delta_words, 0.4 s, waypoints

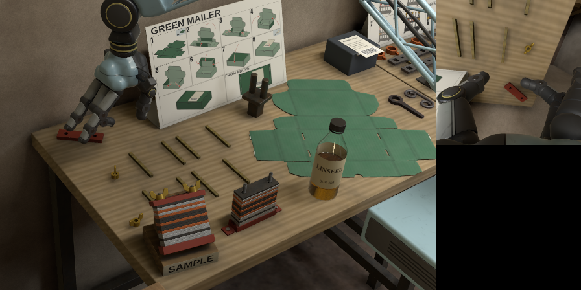R -144 919 1306, -1 100 -3, -74 -2 -67, 64, tips 0 -53 176, 30 125 157, 0 34 162, -30 121 160. Base. Camera 1030, 5 60 80, 100 -8 0

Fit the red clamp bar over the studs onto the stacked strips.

R left 74 down 23 away 45 ccw 27 tipleft 1 close 20t500518482i500500500m500497498r500504496 B500500500
